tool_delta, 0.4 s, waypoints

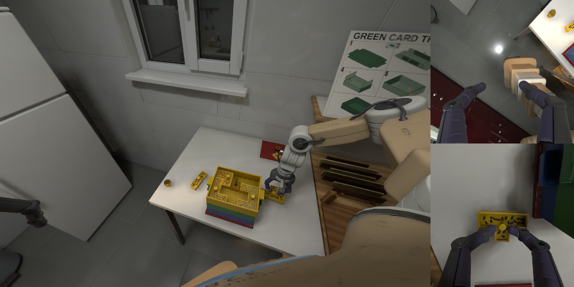R 272 628 356, 0 100 0, -91 0 41, 21, tips 0 -19 146, 0 18 146. L -380 314 94, 0 100 0, 90 0 43, 59, tips 0 38 146, 0 -38 146. Base. Head -26 43. Camera 1480, 0 68 73, 100 0 0

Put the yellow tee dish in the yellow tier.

R500500513500500500499t500500500i500500500 L500500500500500500501t500500500i500500500 B500500500
